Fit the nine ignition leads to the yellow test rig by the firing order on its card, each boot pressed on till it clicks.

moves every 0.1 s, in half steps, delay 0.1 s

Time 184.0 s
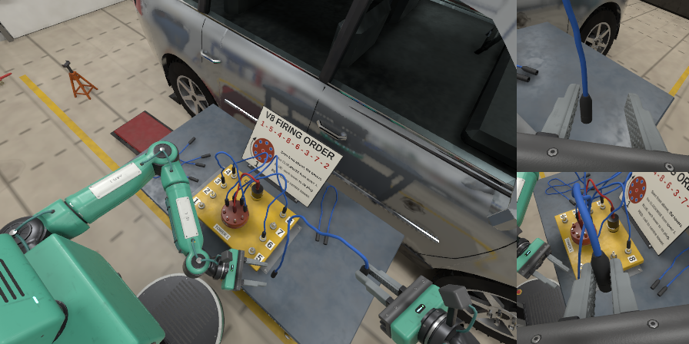C559 R561627274457559569583494556015e545644167 L518697280595531491491500400046e427669368

hold
hold
hold
hold
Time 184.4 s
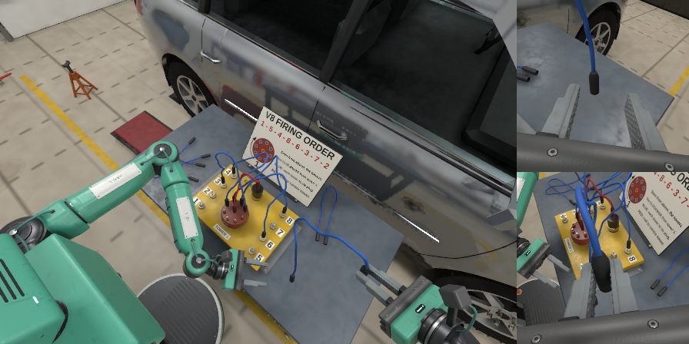C559 R561627274457559569583494556015e545644167 L518697280595531491491500400046e427669368

hold
hold
hold
hold
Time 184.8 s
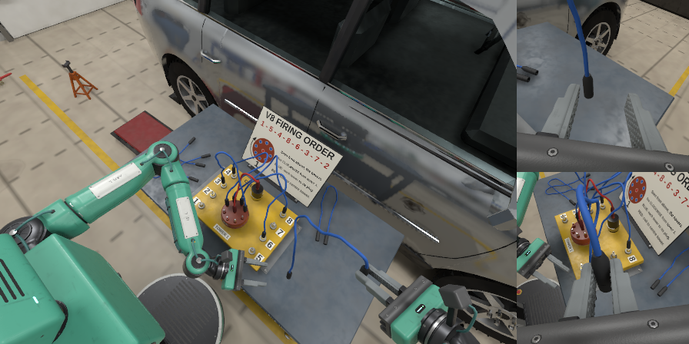C559 R561627274457559569583494556015e545644167 L518697280595531491491500400046e427669368

hold
hold
hold
hold
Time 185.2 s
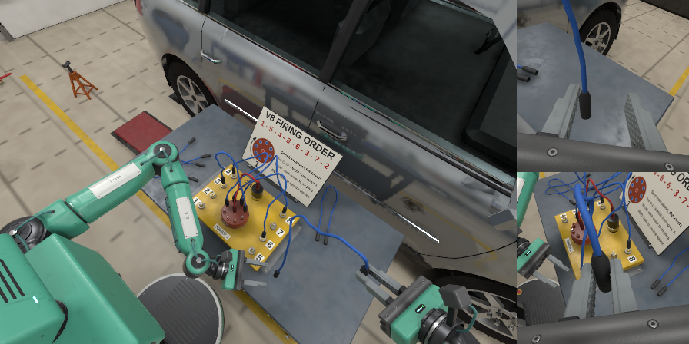C559 R561627274457559569583494556015e545644167 L518697280595531491491500400046e427669368

hold
hold
hold
hold
